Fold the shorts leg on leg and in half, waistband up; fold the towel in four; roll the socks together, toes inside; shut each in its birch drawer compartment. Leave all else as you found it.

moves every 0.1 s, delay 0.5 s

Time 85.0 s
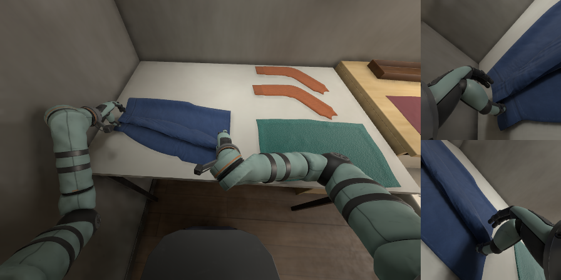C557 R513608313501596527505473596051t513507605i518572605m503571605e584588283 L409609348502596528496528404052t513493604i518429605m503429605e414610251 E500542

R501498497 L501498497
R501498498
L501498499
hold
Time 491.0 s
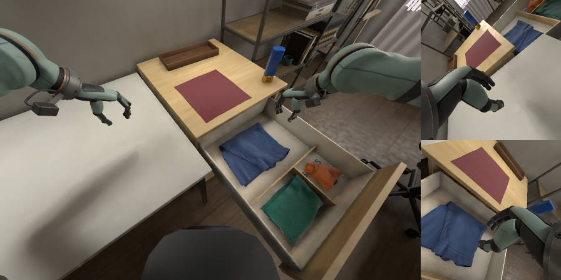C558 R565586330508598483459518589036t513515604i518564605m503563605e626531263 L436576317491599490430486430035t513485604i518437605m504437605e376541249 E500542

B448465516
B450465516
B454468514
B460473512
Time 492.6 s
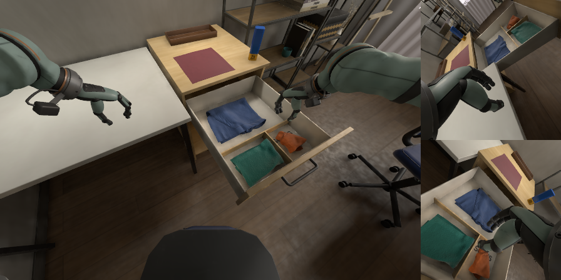C558 R565586331509598483459519589036t513515604i518564605m503563605e628531262 L436577317491599489430486430035t513485604i518437605m504437605e378541250 E500542

B467458512
B472464510
B478473507
B486483505
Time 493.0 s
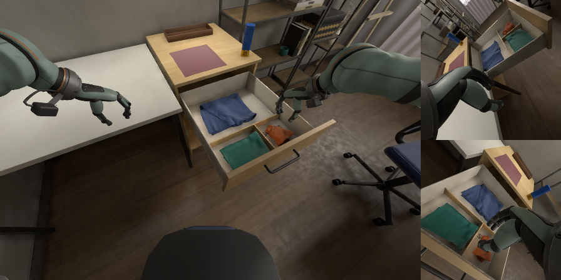C557 R565586332508598484459518589036t513515604i518564605m503563605e626532265 L436576318490599490430486430035t513485604i518437605m504437605e376542251 E500542

B494493502
hold
hold
hold
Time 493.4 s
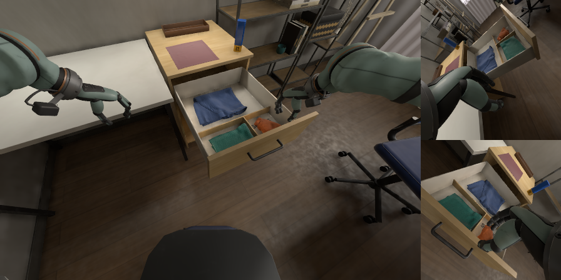C557 R564586332507598484459517589036t513515604i518564605m503563605e624532267 L435575319490599490430486430035t513485604i518437605m504437605e374542254 E500542

hold
hold
hold
hold
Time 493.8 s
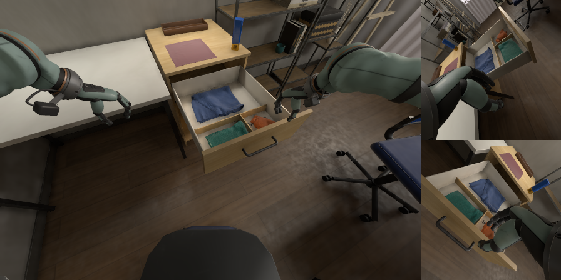C557 R564586332508598484459518589036t513515604i518564605m503563605e624532267 L436576318490599490430486430035t513485604i518437605m504437605e374542254 E500542

R501503493503500501500
R503507485505500502500
R505508482506500503500
R504509483506500503500
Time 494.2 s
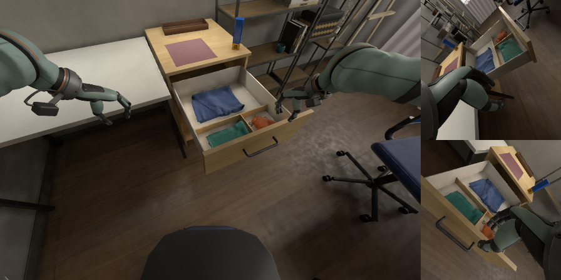C557 R565586331508598484459518589036t513515604i518564605m503563605e624531266 L436576318490599490430486430035t513485604i518437605m504437605e374541254 E500542

R504510484506500503500
R503511485506500503500
R502511486506500503500
R502511487506500503500
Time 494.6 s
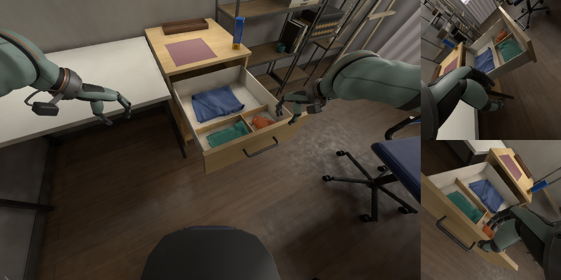C557 R566589328506599489459512590036t513515604i518564605m503563605e628531260 L436576318490599490430486430035t513485604i518437605m504437605e374541254 E500542

R502511489507500504500
R501511491508500504500
R500512492509500504500
R500513493511500505500
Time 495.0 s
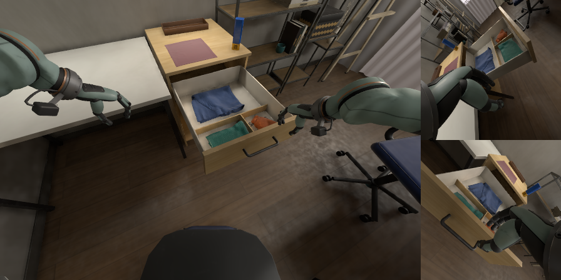C557 R567594322501600499458502591036t513515604i518564605m503563605e631532253 L436576318490599490430486430035t513485604i518437605m504437605e374541254 E500542

R500513494512500505500
R500513494512500505500
R500513494512499505500
R500514495512499505500
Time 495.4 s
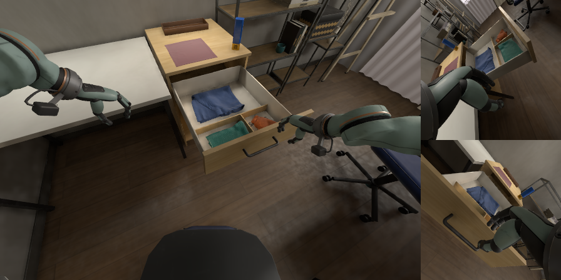C557 R567599318496599510459489590036t513515604i518564605m503563605e633533248 L436576318490599490430486430035t513485604i518437605m504437605e374541254 E500542

R500514495512500506500
R499514496513500506500
R499515496513500505500
R500516497512500505500e500532491
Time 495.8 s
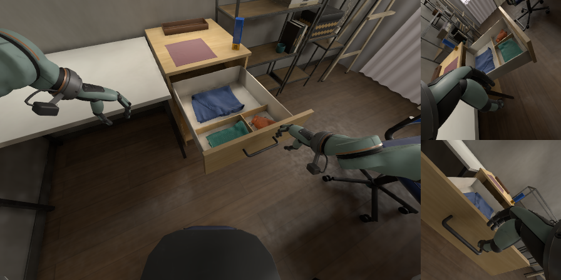C557 R567605316488595527460470587036t513515604i518564605m503563605e635538244 L436576318490599490430486430035t513485604i518437605m504437605e374541254 E500542

R499517498512500505500e499533491
R498517500512500505500e496538490
R497517502511500505500
R497518504510500505500
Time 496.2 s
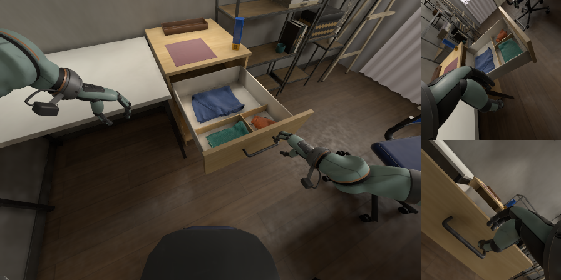C557 R566612315480588544463452579036t513515604i518564605m503563605e636550239 L436576318490599490430486430035t513485604i518437605m504437605e374541254 E500542

R497518506510500504500
R496516507510500504500
R495513507507500503500
R495512507503500501500
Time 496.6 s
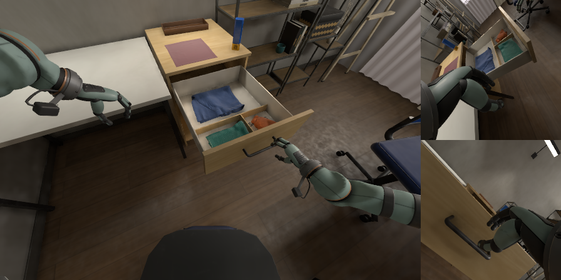C557 R566620315473577558468436570036t513515604i518564605m503563605e635565235 L436576318490599490430486430035t513485604i518437605m504437605e374542254 E500542

R495510509
R495508510
R495508511500500500500
R495507511
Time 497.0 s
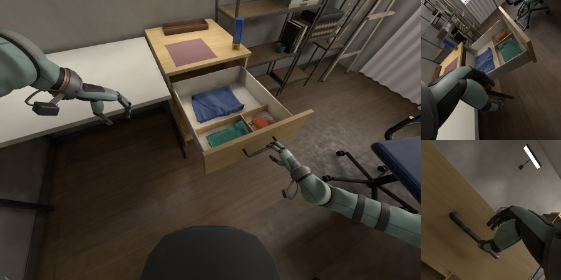C557 R564628319468566568473425560036t513515604i518564605m503563605e630579233 L436576318490599490430486430035t513485604i518437605m504437605e374542254 E500542

R497503506
hold
hold
Rt500502500i500498500m500498500
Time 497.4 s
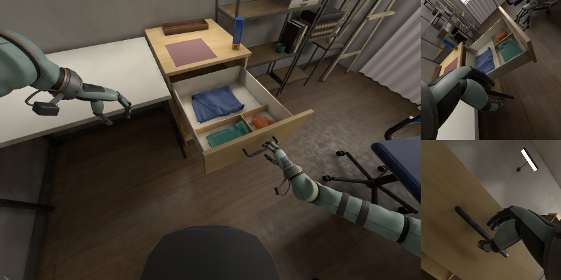C557 R562633323468564569473423558036t513515604i518564605m503563605e627585236 L436576318490599490430486430035t513485604i518437605m504437605e374542254 E500542

Rt500505500i500495500m500495500
hold
Rt500504500i500496500m500495500
Rt500504500i500496500m500495500
Ri500496500m500495500
